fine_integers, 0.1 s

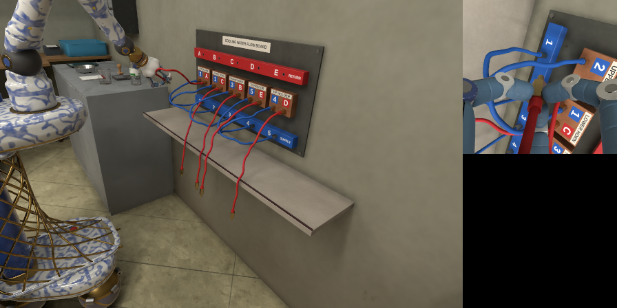R 580 -29 1018, 75 16 -64, 66 -20 72, 11, tips 0 -15 131, 10 6 131, -12 6 131. Base. Camera 14 -1224 1314, 56 69 -46, 79 -61 4
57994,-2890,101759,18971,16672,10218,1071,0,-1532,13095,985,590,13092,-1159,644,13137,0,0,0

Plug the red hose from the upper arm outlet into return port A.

60096,-2855,103937,19552,15060,11737,46,0,-330,12306,-304,-287,12035,545,-441,11640,3,0,0
